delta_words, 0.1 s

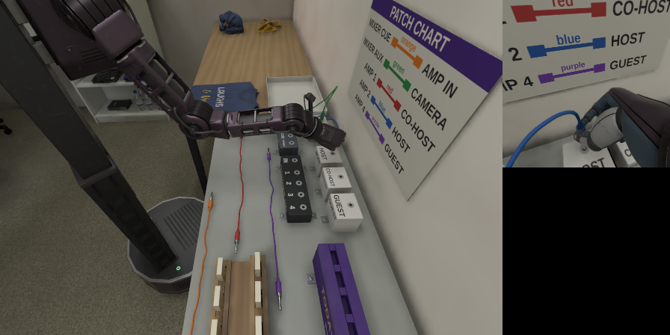R 249 482 577, 40 71 58, 82 1 -58, 3, tips 13 27 104, 13 47 105, 6 38 52, -9 36 47, -18 35 43. Base. Camera 630, -3 72 69, 100 4 0

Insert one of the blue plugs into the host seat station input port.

R right 2 down 10 close 3t503521492i504481491m500500500r500499500l500500500 B500500500
